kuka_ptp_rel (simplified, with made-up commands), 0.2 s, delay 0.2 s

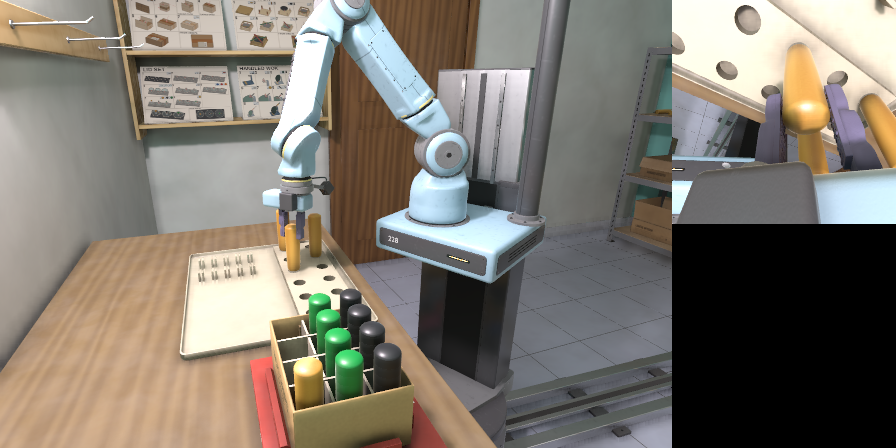R joints 43 33 33 127 -45 31 -3, 448 -109 110, 5 2 -100, 26 -97 0, 30. Torso joints 515. Camera 996 536 427, -68 -66 -33, -69 72 -2

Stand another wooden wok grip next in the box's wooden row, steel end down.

PTP_REL {A1 2.79, A2 -3.39, A3 5.20, A4 -2.80, A5 3.67, A6 7.25, A7 -5.67}
GRIP(24.2)
